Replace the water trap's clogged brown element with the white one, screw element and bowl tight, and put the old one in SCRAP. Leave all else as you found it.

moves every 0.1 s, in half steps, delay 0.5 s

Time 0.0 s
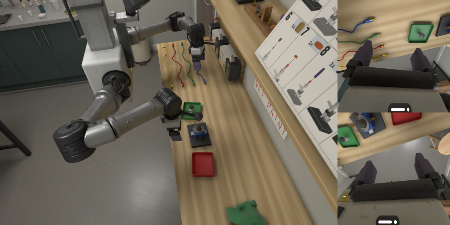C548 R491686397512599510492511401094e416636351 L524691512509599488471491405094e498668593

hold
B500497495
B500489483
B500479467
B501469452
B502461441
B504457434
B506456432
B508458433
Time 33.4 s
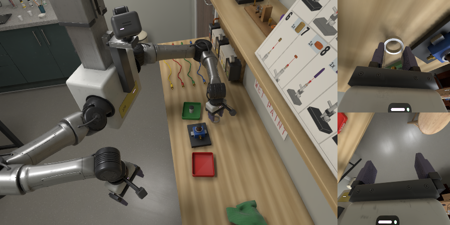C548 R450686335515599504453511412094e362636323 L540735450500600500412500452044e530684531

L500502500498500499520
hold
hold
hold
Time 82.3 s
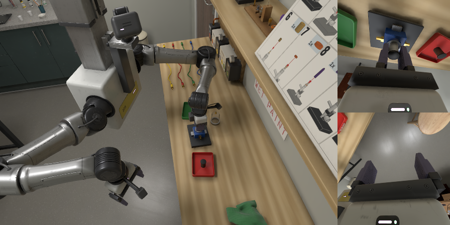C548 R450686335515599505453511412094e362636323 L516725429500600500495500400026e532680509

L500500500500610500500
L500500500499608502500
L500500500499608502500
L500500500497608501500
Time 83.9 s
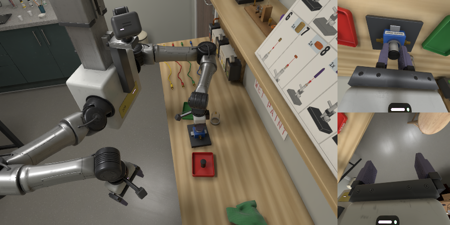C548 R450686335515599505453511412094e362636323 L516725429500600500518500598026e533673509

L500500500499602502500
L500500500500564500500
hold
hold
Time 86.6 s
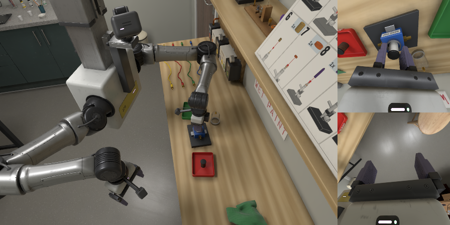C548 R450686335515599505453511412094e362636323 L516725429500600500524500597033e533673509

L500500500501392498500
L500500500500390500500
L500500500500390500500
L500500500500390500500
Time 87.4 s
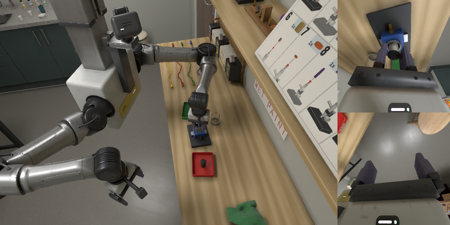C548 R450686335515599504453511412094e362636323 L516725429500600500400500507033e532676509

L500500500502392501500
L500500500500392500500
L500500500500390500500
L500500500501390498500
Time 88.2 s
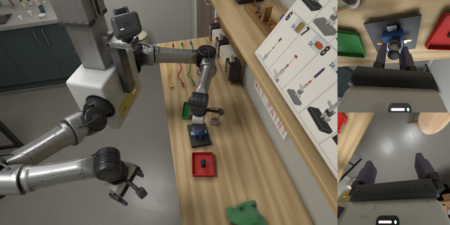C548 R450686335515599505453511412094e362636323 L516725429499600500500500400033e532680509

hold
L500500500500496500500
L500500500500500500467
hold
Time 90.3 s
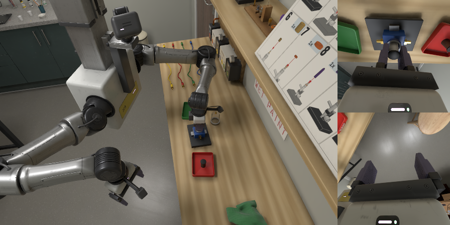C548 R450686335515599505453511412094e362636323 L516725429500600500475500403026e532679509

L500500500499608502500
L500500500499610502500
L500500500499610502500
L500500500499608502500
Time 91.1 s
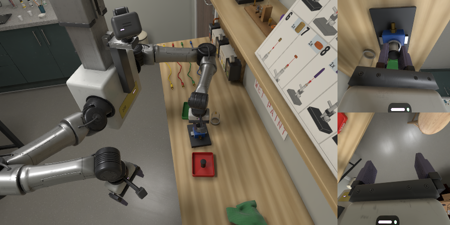C548 R450686335515599505453511412094e362636323 L516725429500600500405500532026e533675509

L500500500500608500500
L500500500500608500500
L500500500500608500500
L500500500500610500500
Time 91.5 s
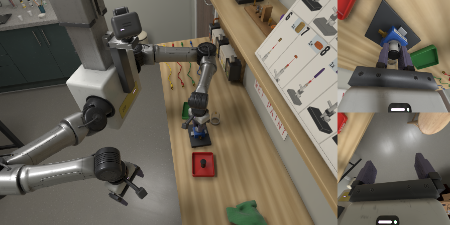C548 R450686335515599505453511412094e362636323 L516725429500600500458500591026e533675509

L500500500500610500500
L500500500500610500500
L500500500500610500500
L500500500499602502500
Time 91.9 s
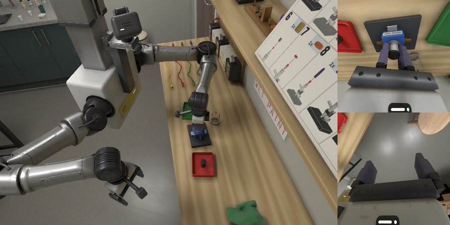C548 R450686335515599505453511412094e362636323 L516725429500600500538500593026e533673509

L500500500499564502500
hold
hold
hold
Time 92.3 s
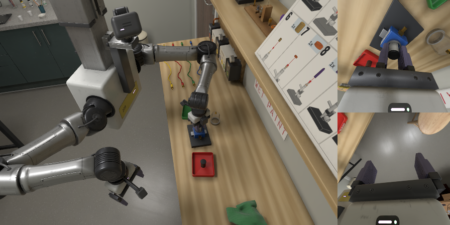C548 R450686335515599505453511412094e362636323 L516725429500600500589500545026e533672509

L500500500500500500510
L500500500500500500507
hold
hold
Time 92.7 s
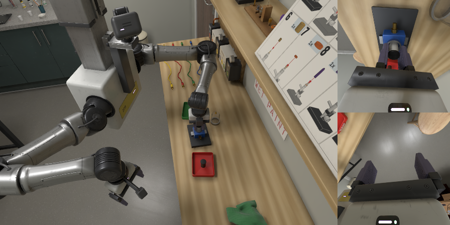C548 R450686335515599505453511412094e362636323 L516725429500600500600500497026e533672509

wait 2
L500500500500476500500e500496500
L500500500500434500500
L500500500500406500500
L500502500500396500500
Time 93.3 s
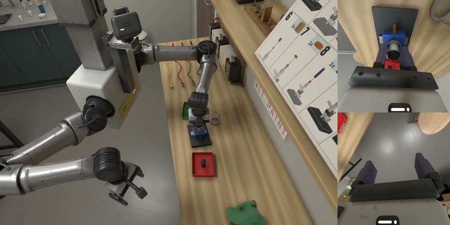C548 R450686335515599505453511412094e362636323 L516725429500600500600500497033e533672509

L500500500500394500500
L500500500500394500500e500500500
L500500500500394500500
L500500500500394500500
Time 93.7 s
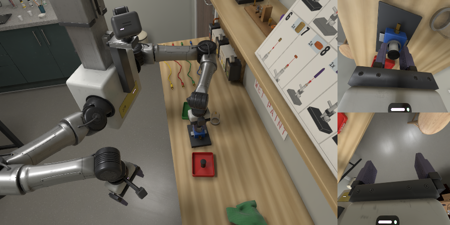C548 R450686335515599505453511412094e362636323 L516725429500600500592500538033e533672509

L500500500500394500500
L500500500502394501500
L500500500500394500500
L500500500500394500500
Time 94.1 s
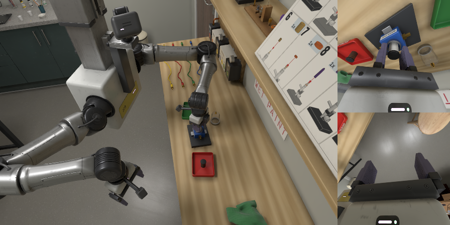C548 R450686335515599505453511412094e362636323 L516725429500600500547500588033e533673509

L500500500500394500500
L500500500500396500500e500498500
L500500500500396500500
L500500500500394500500
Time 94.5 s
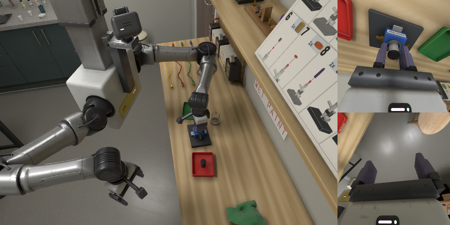C548 R450686335515599505453511412094e362636323 L516725429500600500460500592033e533675509

L500500500502394501500
L500500500502394501500
L500500500501394498500
L500500500501394498500
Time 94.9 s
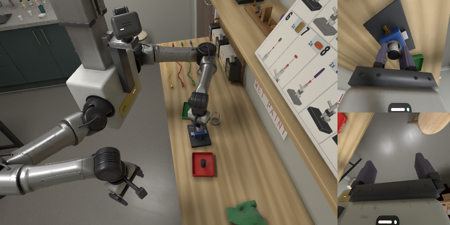C548 R450686335515599505453511412094e362636323 L516725429500600500407500536033e533675509

L500500500500394500500
L500500500500394500500
L500500500500394500500
L500500500500394500500
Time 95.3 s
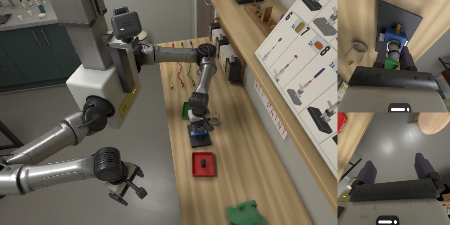C548 R450686335515599505453511412094e362636323 L516725429500600500409500459033e532677509

L500500500500418500500e500500500
L500500500500460500500
hold
hold
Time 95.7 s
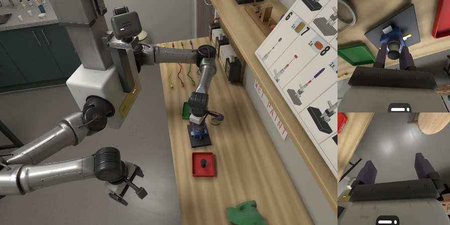C548 R450686335515599505453511412094e362636323 L516725429500600500466500406033e532679509

L500500500500502500467
hold
hold
hold
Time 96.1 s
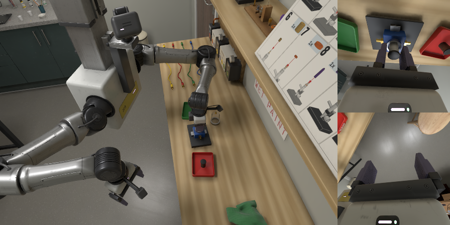C548 R450686335515599505453511412094e362636323 L516725429500600500503500400033e532679509

hold
hold
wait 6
L500500500500522500500
L500500500500566500500
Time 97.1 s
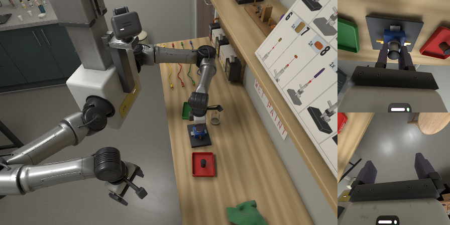C548 R450686335515599505453511412094e362636323 L516725429500600500502500400026e532679509

L500500500500596500500
L500500500500604500500
L500500500500606500500
L500500500500606500500
L499500502500600500500
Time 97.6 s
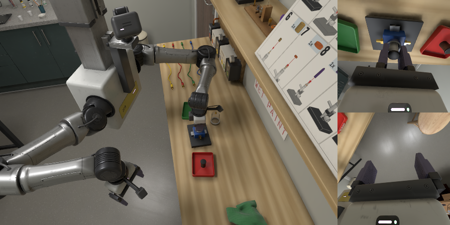C548 R450686335515599505453511412094e362636323 L516725429500600500489500401026e532679509

L499500502500590500500
L500500500500576500500
L500500500500564500500
L500500500500552500500
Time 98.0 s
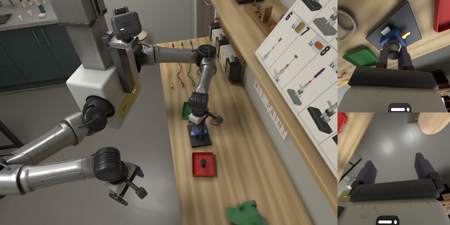C548 R450686335515599505453511412094e362636323 L516725429500600500422500437026e532678509

L499500502500540500500
L499500502500532500500
L500500500500528500500
L500500500500520500500
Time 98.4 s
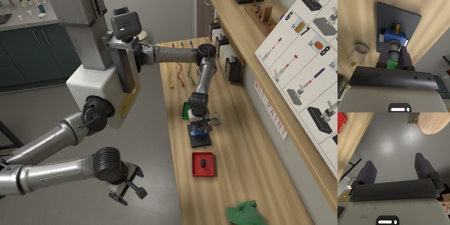C548 R450686335515599505453511412094e362636323 L516725429500600500400500495026e532677509

hold
hold
L500500500500514500500
L500500500499524502500
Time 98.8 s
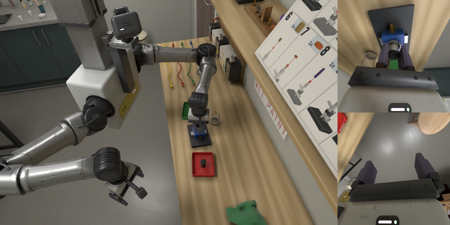C548 R450686335515599505453511412094e362636323 L516725429500600500402500521026e532676509

L500500500500524500500
L500500500500518500500e501490498
L500500500500512500500
hold
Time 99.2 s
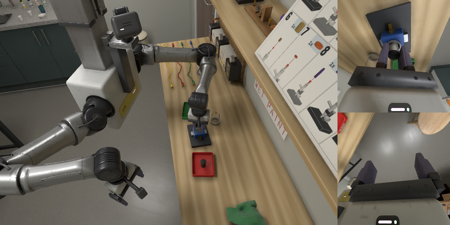C548 R450686335515599505453511412094e362636323 L516725429500600500404500528026e532676509

hold
L500500500500502500519
hold
hold
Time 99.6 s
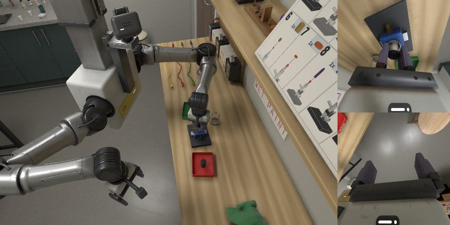C548 R450686335515599505453511412094e362636323 L516725429500600500410500543026e533675509

hold
hold
hold
L500496500
L502476501498494499500
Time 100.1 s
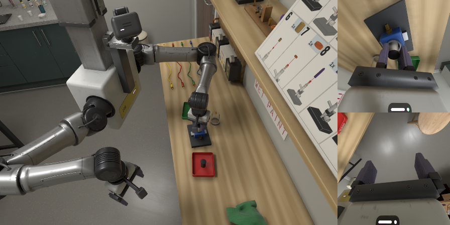C548 R450686335515599505453511412094e362636323 L516725429500600500410500544029e533675509

L507456505497486497500
L524454517489484490500
L541464529481484481533
L552478540479484476500
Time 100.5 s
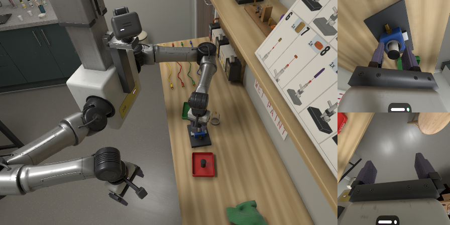C548 R450686335515599505453511412094e362636323 L516725429500600500410500544045e533675509

L555486543480484478500
L554496545492480493500
L551504548505476510500
L548512549514480520500
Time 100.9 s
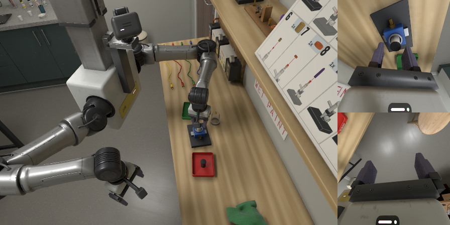C548 R450686335515599504453511412094e362636323 L520717431506600494407507535045e533670516

L543518547517484523500
L532526537515484522500
L520528522511486517500
L509520510506492508500
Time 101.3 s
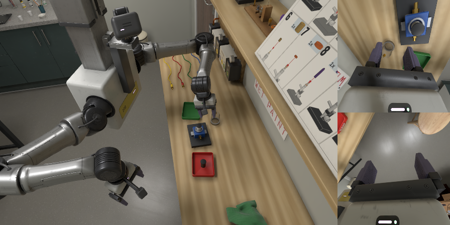C548 R450686336515599505453511412094e362636323 L531715441517598487404519521061e531670529

L501508503
hold
L500500500
hold
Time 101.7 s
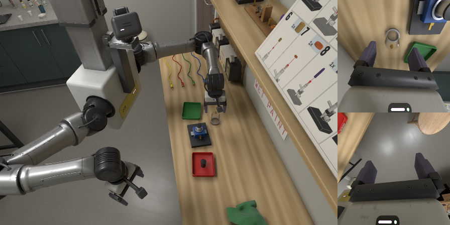C548 R450686335515599505453511412094e362636323 L539718449503600498401503510078e531672532

hold
L500524500500500500483
L500550500
L499564502501500498500
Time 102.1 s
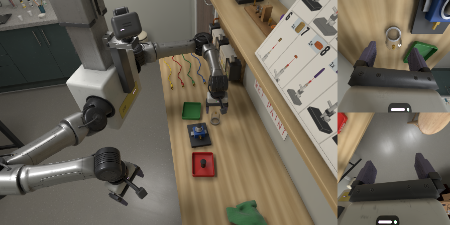C548 R450686335515599505453511412094e362636323 L540721451499600500400499507078e531673532

L499560502
L499548502
L500530500
L501514498
hold
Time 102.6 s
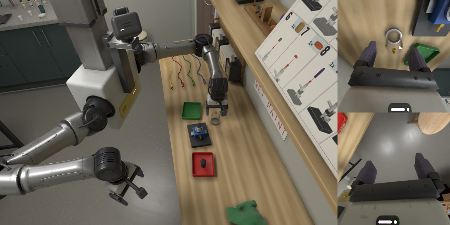C548 R450686335515599505453511412094e362636323 L540726451499600500400499507078e531676531

hold
L499500502500500500460
L499500502500500500460
L500500500500500500460
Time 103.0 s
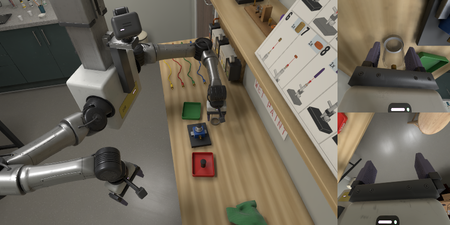C548 R450686335515599505453511412094e362636323 L540737451500600500400500507061e530681531

L500498500500500500460
L500498500500500500460
L500500500500500500490
L500500500500500500490
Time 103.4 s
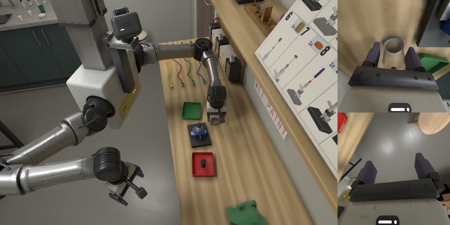C548 R450686335515599505453511412094e362636323 L540737451500600500400500507060e530681531

L500500500500500500490
hold
hold
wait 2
L500474500500492500500
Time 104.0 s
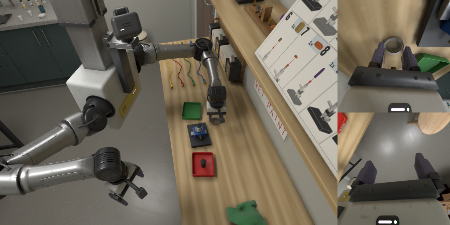C548 R450686335515599505453511412094e362636323 L540737451500600500400500507044e530681531

L499446497497486497500e502466505
L497430490491484488500
L489432483484484479500
L478436473479486476500
L472440467479484476500
L465448460480480484500
L458458456483476494500
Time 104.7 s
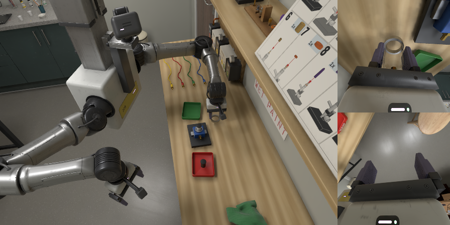C548 R450686335515599505453511412094e362636323 L540727450504600497400504498044e530676532

L450470455497478509500
L444480455508482524500
L443492452515484529500
L445508457519484526500
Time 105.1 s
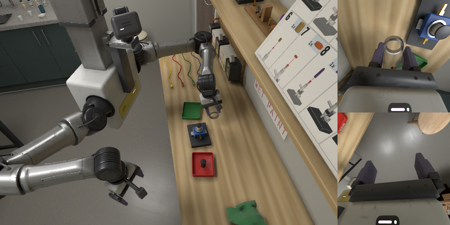C548 R450686335515599505453511412094e362636323 L534714443522596484403519484044e531671532

L459530471516480521500
L476548485512474515500
L491548495506476508500
L498536499501482503500
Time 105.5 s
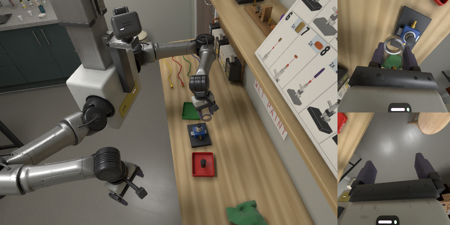C548 R450686335515599504453511412094e362636323 L524710434513598488405509471044e532670522

L500520500
L500508500500498500500
hold
hold
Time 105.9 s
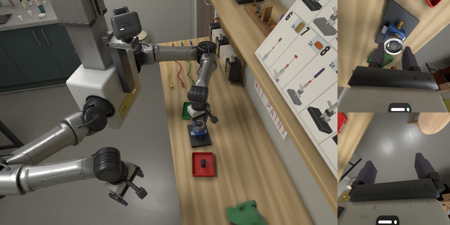C548 R450686335515599504453511412094e362636323 L516717429500600500410500456044e533673509

hold
L500504500
L501508503
L501510503
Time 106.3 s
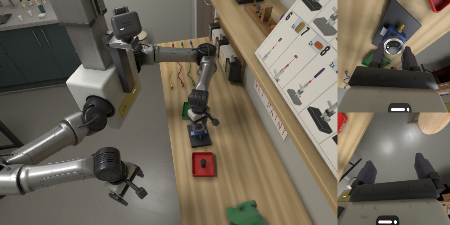C548 R450686335515599505453511412094e362636323 L516721429500600500413500451044e532676509

L500508500
L500506500
L498508499
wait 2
L498504499
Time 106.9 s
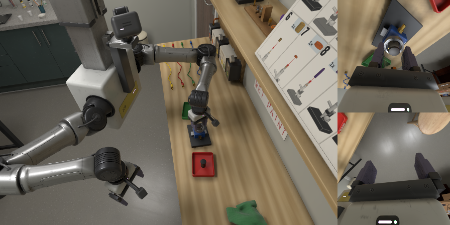C548 R450686335515599505453511412094e362636323 L516722429500600500413500451044e532677509

L498502499
L499500497
hold
L498500499
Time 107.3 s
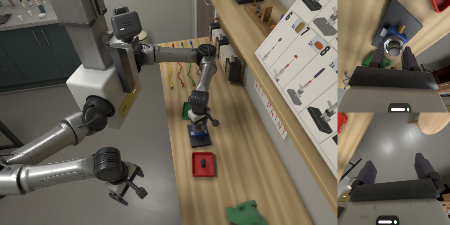C548 R450686335515599505453511412094e362636323 L516722429500600500413500451044e532677509

L498502499
L500504500
L500506500
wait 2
L498502499500544500500e501490498
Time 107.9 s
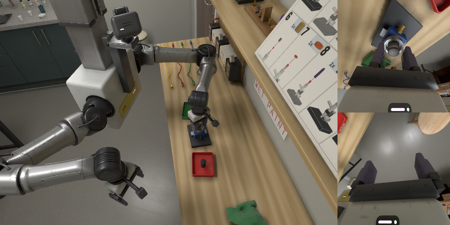C548 R450686335515599505453511412094e362636323 L516723429500600500413500451044e532677509

L500502500500590500500
L500502500500608500500
L501502498500608500500
L501502498500608500500
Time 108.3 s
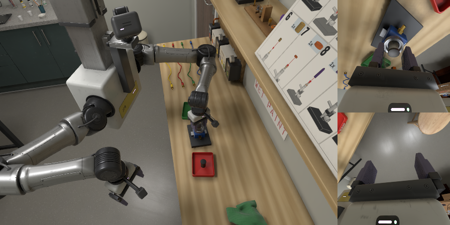C548 R450686335515599505453511412094e362636323 L516723429500600500413500451044e532678509

L499502497500608500500
L499502497500610500500
L499502497500610500500
L499502497500610500500
